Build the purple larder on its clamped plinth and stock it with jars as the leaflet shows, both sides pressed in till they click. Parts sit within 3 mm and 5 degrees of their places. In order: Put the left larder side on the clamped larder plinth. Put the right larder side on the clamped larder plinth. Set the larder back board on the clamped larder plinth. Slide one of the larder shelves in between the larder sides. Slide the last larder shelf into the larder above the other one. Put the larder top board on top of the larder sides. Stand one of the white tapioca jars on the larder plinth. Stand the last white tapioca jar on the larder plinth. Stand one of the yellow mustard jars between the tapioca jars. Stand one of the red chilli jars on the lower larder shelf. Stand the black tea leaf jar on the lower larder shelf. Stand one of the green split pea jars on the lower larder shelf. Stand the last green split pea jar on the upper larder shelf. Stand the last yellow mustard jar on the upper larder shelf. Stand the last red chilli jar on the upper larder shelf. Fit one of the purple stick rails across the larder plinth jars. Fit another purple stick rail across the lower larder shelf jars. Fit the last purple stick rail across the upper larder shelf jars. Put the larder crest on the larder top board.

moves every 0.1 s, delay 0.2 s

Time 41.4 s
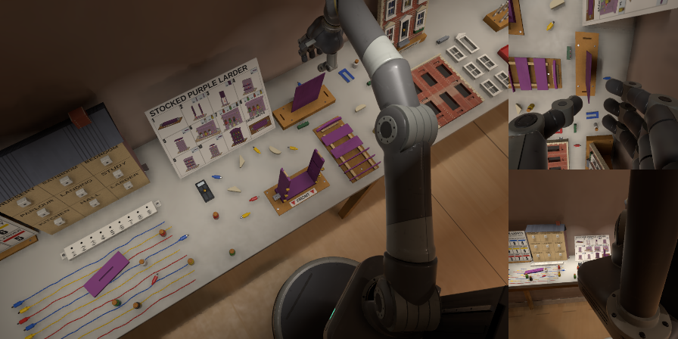C568 R557749449494599511450487585030t500472676i530526678m500525678r470526678e584677345

R498534502
R498540503
R499535502
R499523501
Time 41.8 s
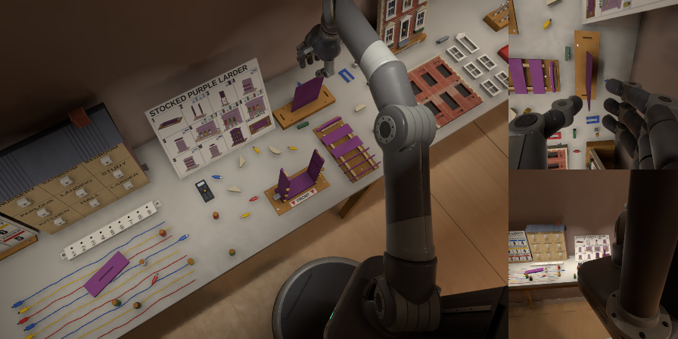C568 R556760449494599511450487585030t500472676i530526678m500525678r470526678e584679346

R499511500
hold
hold
hold
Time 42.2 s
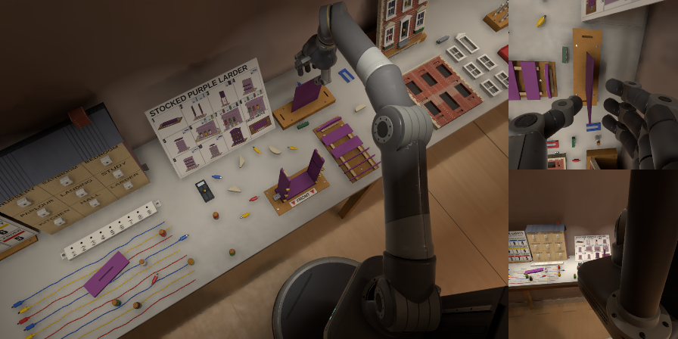C568 R556769450494599511450487585030t500472676i530526678m500525678r470526678e584683348

R500506500
R500514500
R500522501
R500526501
R500527501
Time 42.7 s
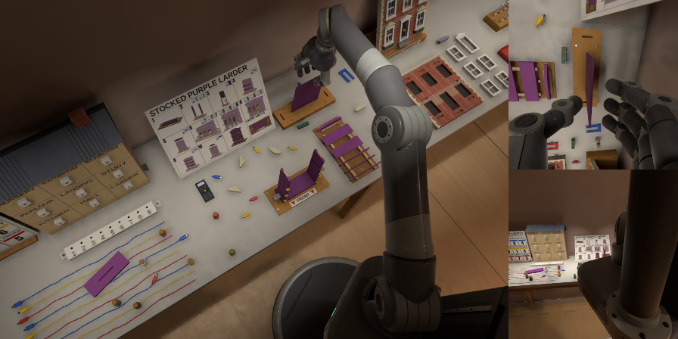C568 R555771450494599511450487585030t500472676i530526678m500525678r470526678e584684348

R500524501
R500520500
R500516500
R500515500
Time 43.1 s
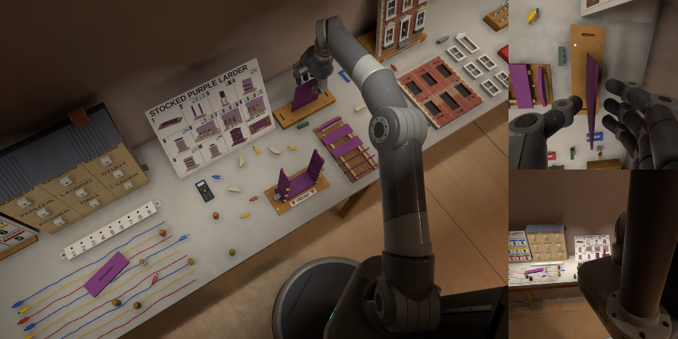C568 R556783450494599511450487585030t500472676i530526678m500525678r470526678e584689351

R499516500
R499514500
R500511500
R500506500
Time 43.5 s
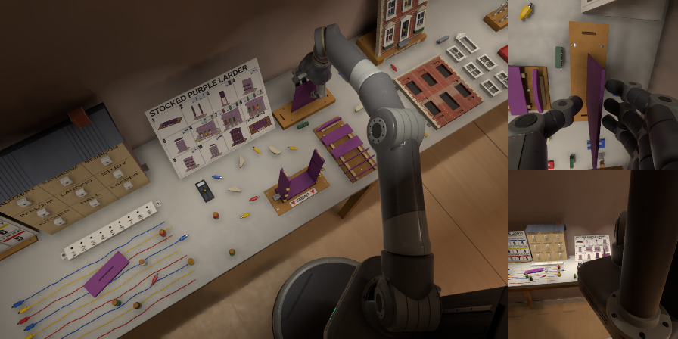C568 R555790451494599511450487585030t500472676i530526678m500525678r470526678e584692352

hold
hold
hold
Rt500505500i500495500m500495500r500494500
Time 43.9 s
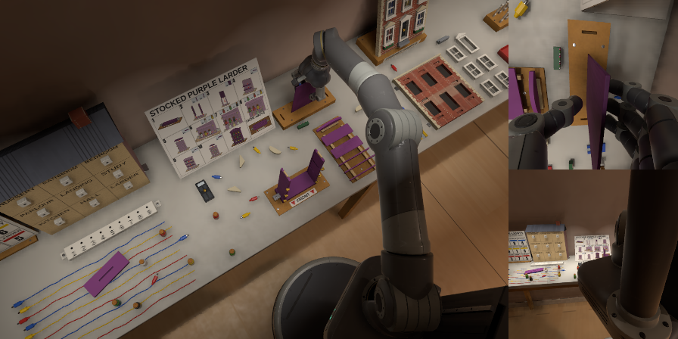C568 R555793451494599511450487585030t500472676i530526678m500525678r470526678e584694352

hold
Rt500505500i500495500m500495500
Rt500505500i500494500m500495500r500494500
Rt500505500i500494500m500495500r500494500
Rt500505500i500494500m500495500r500494500
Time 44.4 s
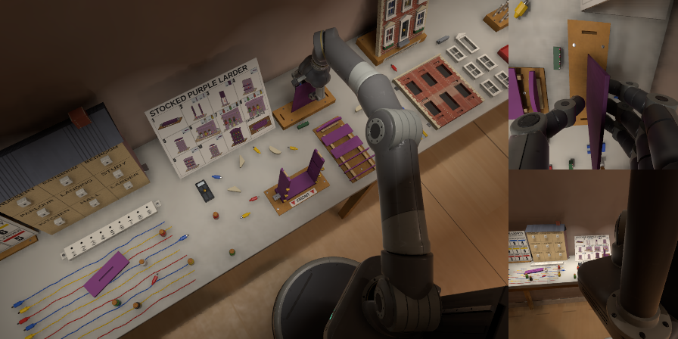C568 R555793451494599511450487585021t500476676i530521678m500521678r470520678e584694352

Rt500505500i500494500m500495500r500494500
Rt500505500i500494500m500495500r500494500
Rt500505500i500494500m500495500r500494500
Rt500505500i500494500m500495500r500494500
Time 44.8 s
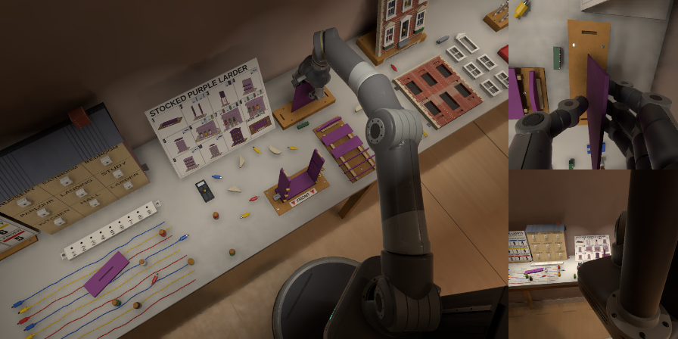C568 R555793451494599511450487585011t500482676i530515678m500516678r470514678e584694352

Rt500505500i500495500m500495500
Rt500501499i500499499m500499499r500498499
Rt500511495i500494497m500495498r500493497
Rt500522488i500488494m500490495r500487494
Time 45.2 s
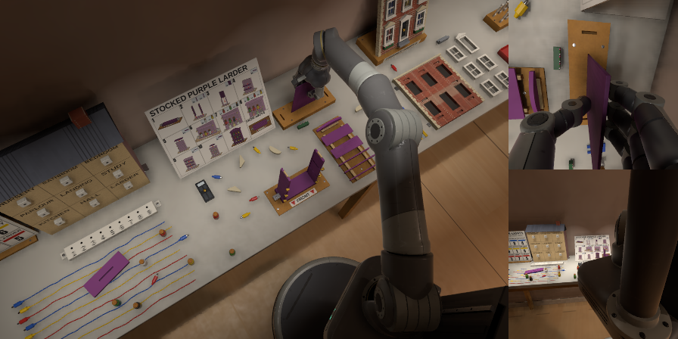C568 R555793451494599511450487585001t500486677i530509679m500510678r470509679e584694352

Rt500529484i500484493m500486494r500484492
Ri500485493m500487494r500484492
Ri500484493m500487494r500483492
hold
R500497500
R500493500
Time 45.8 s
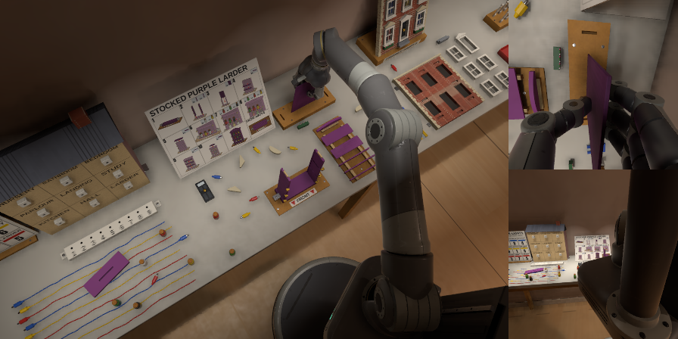C568 R555793451494599511450487585000t500488675i530508678m500508677r470508678e584694352

R500489499
R500485499
R500485499
R500488500e504496498
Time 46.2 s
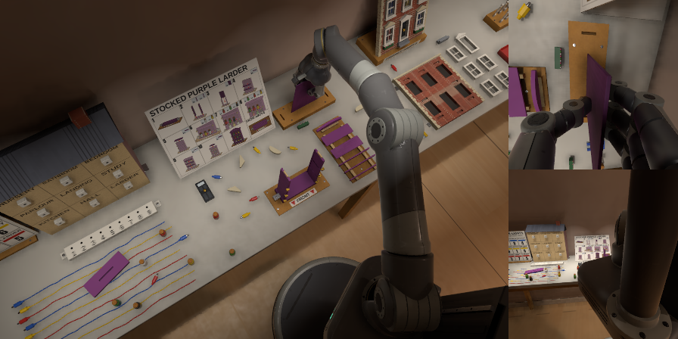C568 R555790451494599511450487585000t500488675i530508678m500508677r470508678e584692352

R500493499
R501497500
hold
hold
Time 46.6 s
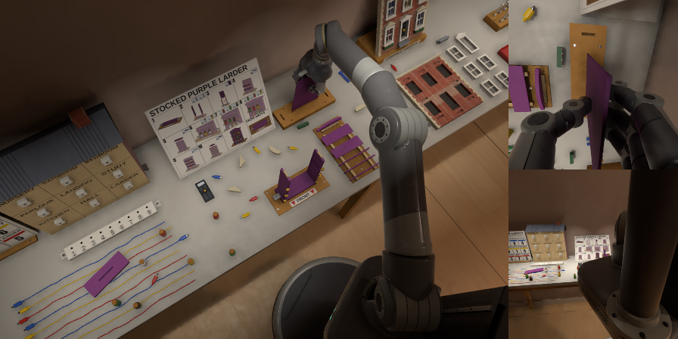C568 R555785450494599511450487585000t500488675i530508678m500508677r470508678e585690351

R499495492
R497489482
R495480471
R493474462
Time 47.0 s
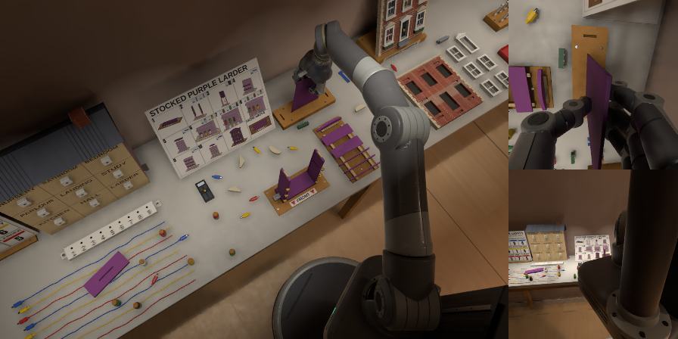C568 R555783447493599511450487585000t500488675i530508678m500508677r470508678e586685349

R492470456
R491468452
R490468450499500499500
R490468450
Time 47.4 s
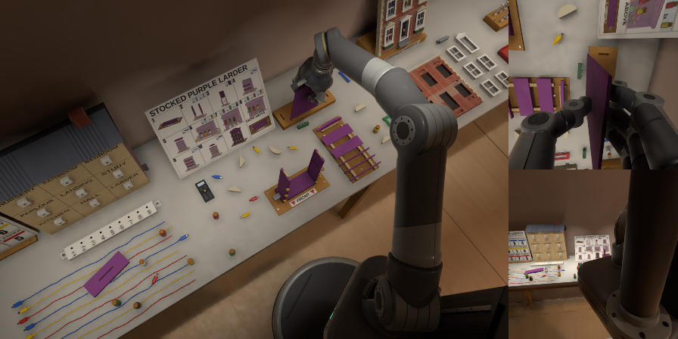C568 R551771428493599512450486585000t500488675i530508678m500508677r470508678e589663335

R490468450
R491468451
R491468451e502470458
R490468451499500499500e501473456
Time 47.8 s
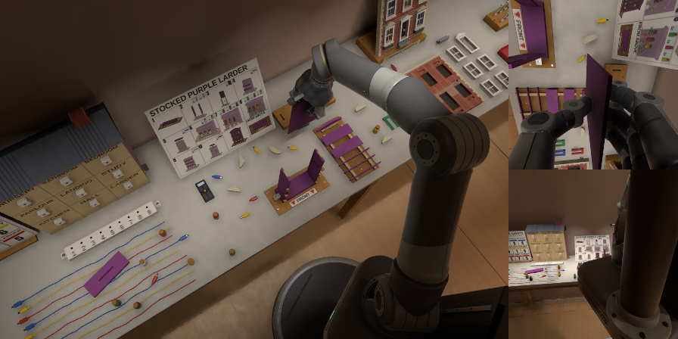C568 R547759409494599513450486585000t500488675i530508678m500508677r470508678e588649322

R490468451
R490468451
R491472455
R491478460499500499500
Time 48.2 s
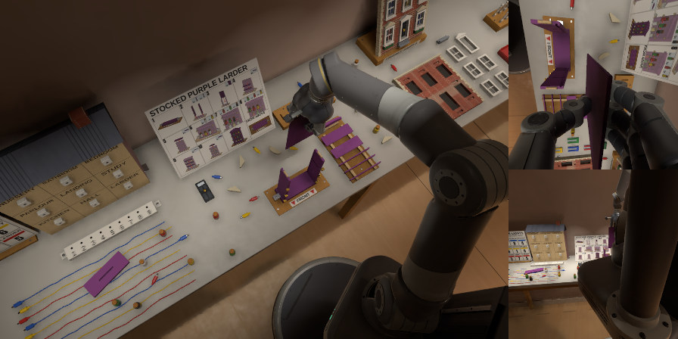C568 R543745387495599513450486585000t500488675i530508678m500508677r470508678e588637301

R492489470500499497500
R494497480501499496500i500484492m500488495
R497500491501500497500
hold
